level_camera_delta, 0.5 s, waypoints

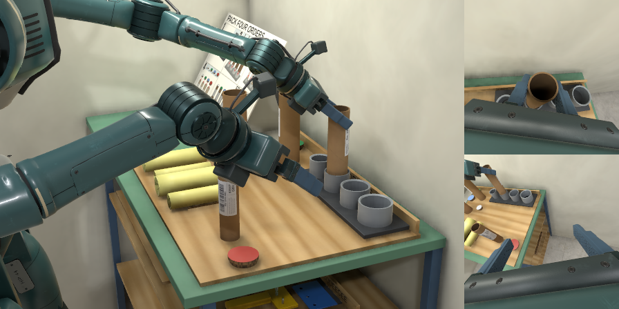R 57 394 868, 55 64 54, 70 -1 -71, 110. L 216 477 1322, 76 64 5, 7 0 -100, 43. Base. Camera 656, -1 38 92, 100 3 0

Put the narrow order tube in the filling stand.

R501499501500500500500 L500520500499499500495 B501499500
